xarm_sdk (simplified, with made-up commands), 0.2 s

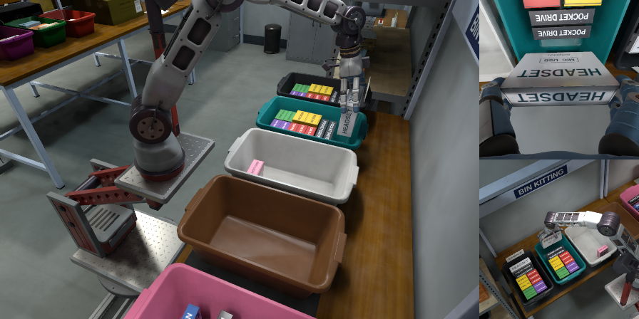R 828 358 255, 30 1 -95, 2 100 2, 126, tips 18 -86 139, 18 89 136, -18 87 139, -18 -85 139. Base. Camera 836 -613 731, -31 70 -64, 92 40 0
arm.set_servo_cartesian([827.6, 358.2, 254.7, 178.8, 17.3, 178.7])
arm.set_gripper_position(850)
arm.move_thumb(18.1, -85.7, 139.0)
arm.move_index(18.4, 89.0, 136.4)
arm.move_middle(-18.4, 86.7, 138.6)
arm.move_ring(-18.4, -85.0, 139.2)
base.move(0.0, 0.0, 0.0)

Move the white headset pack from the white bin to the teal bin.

arm.set_servo_cartesian([827.7, 370.1, 235.7, 179.6, 17.0, 178.9])
arm.move_thumb(18.1, -78.6, 142.9)
arm.move_index(18.4, 80.4, 141.3)
arm.move_middle(-18.4, 72.4, 145.4)
arm.move_ring(-18.4, -74.0, 144.0)
base.move(0.0, -0.2, 0.0)
